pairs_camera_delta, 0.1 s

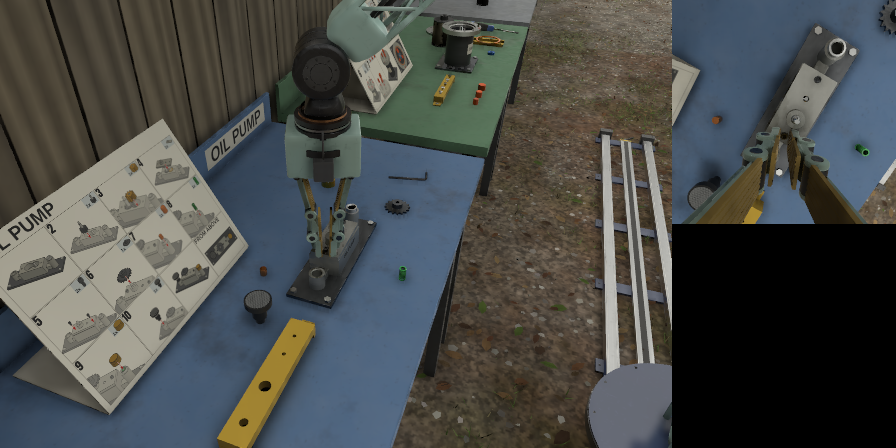R -19 34 987, 1 80 60, 100 -1 1, 12. Camera 700, -1 -80 -60

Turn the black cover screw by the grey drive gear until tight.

position x=+0 y=+1 z=+1 grip=-12
